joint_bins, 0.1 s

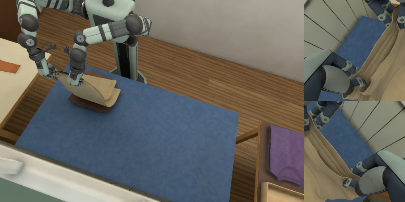R joints 133 22 62 81 62 -36 -35, 527 -95 357, -37 12 -92, 90 27 -33, 0, tips 13 31 104, 18 43 106, 4 43 106, -11 39 102. L joints 135 12 59 80 57 -37 -22, 522 30 358, -36 -11 -92, -92 21 34, 0, tips 13 -31 105, 18 -43 106, 4 -42 106, -11 -39 102. Torso joints 771. Base. Camera 872 497 1175, -42 -8 -91, -33 94 7

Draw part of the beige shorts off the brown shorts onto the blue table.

129 132 130 136 128 131 132 0 128 128 128 128 128 128 128 128 128 128 128 128 130 132 130 136 129 131 133 0 128 128 128 128 128 128 128 128 128 128 128 128 128 134 129 128
